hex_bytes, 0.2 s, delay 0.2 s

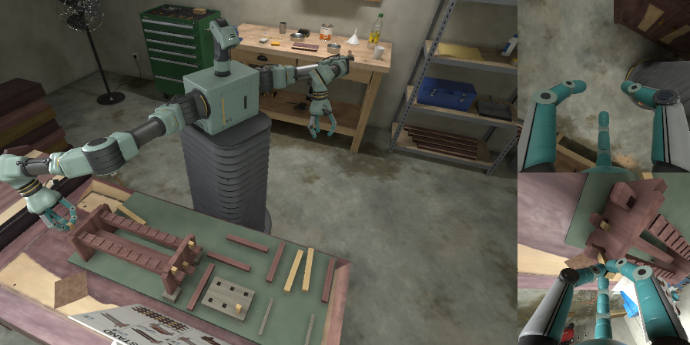R -625 787 596, 36 92 -12, 86 -38 -35, 4, tips 0 -5 145, 12 5 146, -11 6 145. L 290 696 1045, 14 97 -22, -81 -2 -59, 59, tips 0 37 146, 33 -19 147, -33 -19 147. Base. Camera 969, 2 67 74, 100 -3 0

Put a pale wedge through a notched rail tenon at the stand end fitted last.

7FD7DC8608017FC80EFFF800800800800800800800800800800800800800800800947800800800800800800800800800800800800
